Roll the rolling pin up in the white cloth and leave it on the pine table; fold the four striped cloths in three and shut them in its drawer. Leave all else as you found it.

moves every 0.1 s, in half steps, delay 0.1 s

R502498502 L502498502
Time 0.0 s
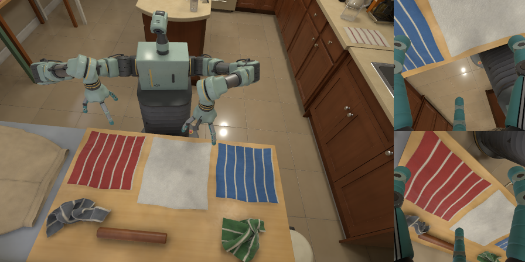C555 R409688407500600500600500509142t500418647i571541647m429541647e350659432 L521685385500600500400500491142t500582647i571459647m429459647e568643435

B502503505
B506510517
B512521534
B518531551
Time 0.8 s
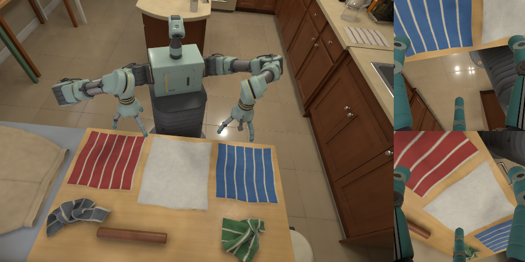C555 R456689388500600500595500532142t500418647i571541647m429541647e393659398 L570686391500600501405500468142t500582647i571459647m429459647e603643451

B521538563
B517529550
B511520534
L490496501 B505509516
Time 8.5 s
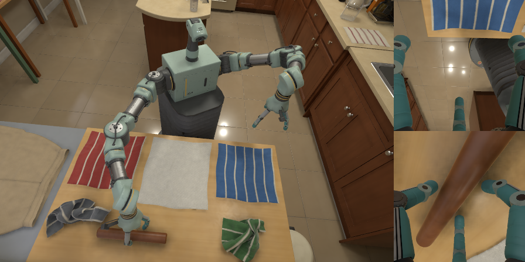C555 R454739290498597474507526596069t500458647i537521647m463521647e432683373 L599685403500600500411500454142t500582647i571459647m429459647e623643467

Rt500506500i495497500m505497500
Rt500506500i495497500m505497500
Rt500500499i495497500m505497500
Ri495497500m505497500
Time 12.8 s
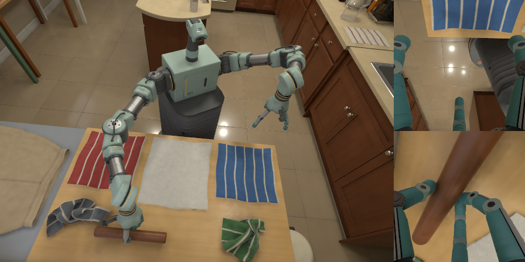C555 R454729293498597477507523597024t500454646i505505646m495505646e431677374 L599685402500600500411500454142t500582647i571459647m429459647e623643467

R523448585514500500500
R523452585512500499500
R520462575510500499500
R513474550
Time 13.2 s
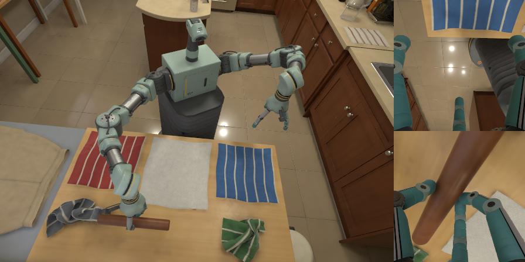C555 R457723304498599483507517598024t500454646i505505646m495505646e425673377 L599685403500600500411500454142t500582647i571459647m429459647e623643467

hold
R503492512
R501494506502500500500
hold
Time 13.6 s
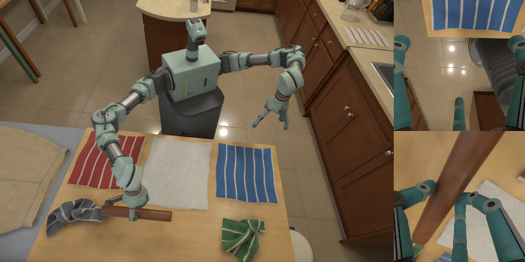C555 R458721310499599485507515599024t500454646i505505646m495505646e422671379 L599685403500600500411500454142t500582647i571459647m429459647e623643467

R502494504
hold
R509494511
R519494526
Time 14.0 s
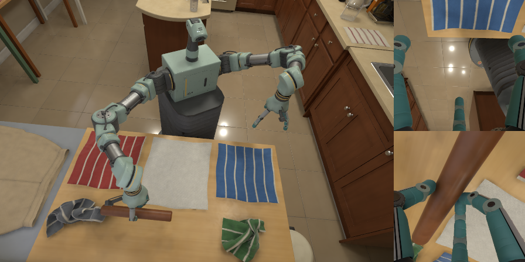C555 R458720310499599486507514599024t500454646i505505646m495505646e423671378 L599685402500600500411500454142t500582647i571459647m429459647e623643467

R539494551500500500500
R556496575502500498500
R568496592504500498500
R573498603
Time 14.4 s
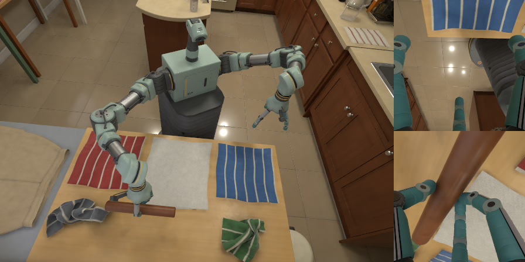C555 R464721317499599487507513599024t500454646i505505646m495505646e420671380 L599685402500600500411500454142t500582647i571459647m429459647e623643467

R573498607506500501500
R570500609
R566500610506500499500
R562502610506500499500
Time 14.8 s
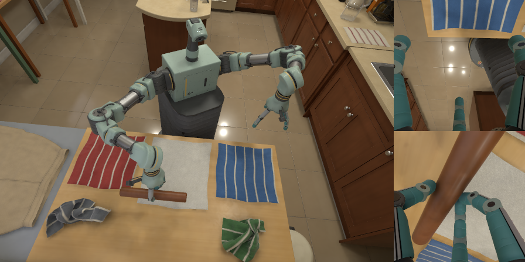C555 R475721333499599489507511599024t500454646i505505646m495505646e419671380 L599685403500600500411500454142t500582647i571459647m429459647e623643467

R558502609506500499500
R556502611506500499500
R554502611
R552504612506500499500
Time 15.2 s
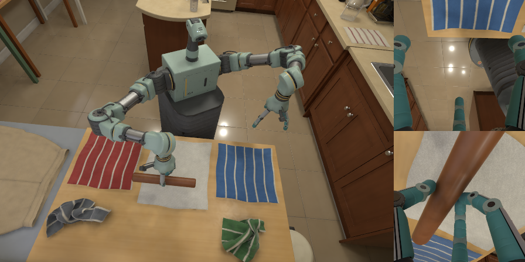C555 R484722350499600492507508599024t500454646i505505646m495505646e420672380 L599685403500600500411500454142t500582647i571459647m429459647e623643467

R549510616
R548518626508500501500
R546528632508500501500
R542536631508500499500
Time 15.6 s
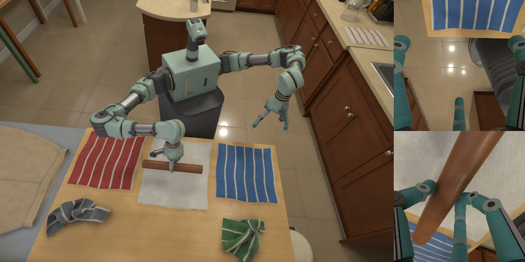C555 R491724366500600495507505600024t500454646i505505646m495505646e422673378 L599685403500600500411500454142t500582647i571459647m429459647e623643467

R534540612508500499500
R523540579
R513536546
R506532521
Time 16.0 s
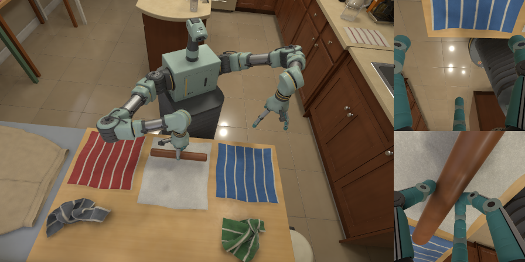C555 R497730384499600499507501600024t500454646i505505646m495505646e428677375 L599685403500600500411500454142t500582647i571459647m429459647e623643467

R501526508
R500520504
R500512504
hold
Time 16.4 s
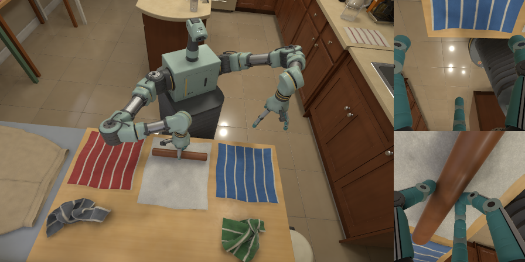C555 R497735386500600500507501600024t500454646i505505646m495505646e429681374 L599685403500600500411500454142t500582647i571459647m429459647e623643467

hold
hold
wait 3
R500498500500500500500
hold
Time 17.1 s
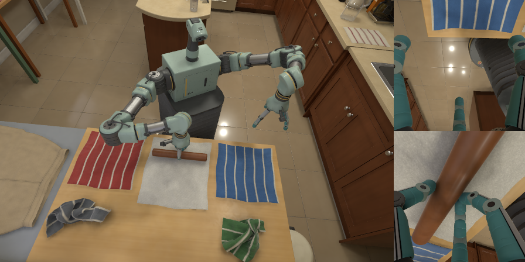C555 R497736386500600500507500600024t500454646i505505646m495505646e429681374 L599685403500600500411500454142t500582647i571459647m429459647e623643467

hold
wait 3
R500498502
hold
R500500502
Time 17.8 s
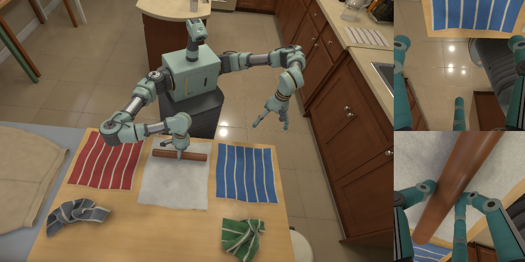C555 R497737386500600500507500600024t500454646i505505646m495505646e428682374 L599685403500600500411500454142t500582647i571459647m429459647e623643467

hold
hold
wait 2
Rt500526494i477485480m523485480
Rt500513498i500498495m500498495
